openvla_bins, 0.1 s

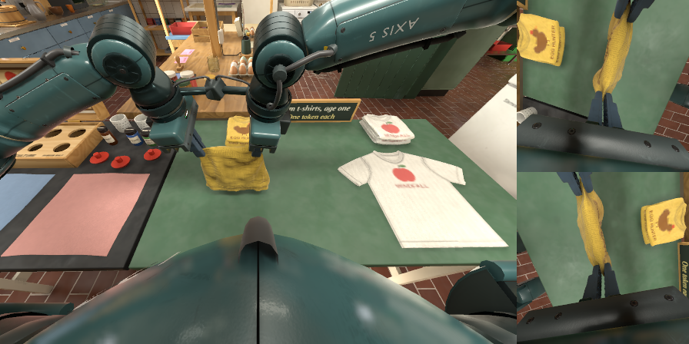R -4 -52 392, -14 44 89, 0 -90 44, 7. L -134 -51 394, 13 45 89, 1 89 -45, 5. Base. Head 0 50. Camera 457, 0 -64 -77

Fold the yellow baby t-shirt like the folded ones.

129 117 128 128 128 127 11 129 117 129 129 127 129 6 128 128 128 128 128
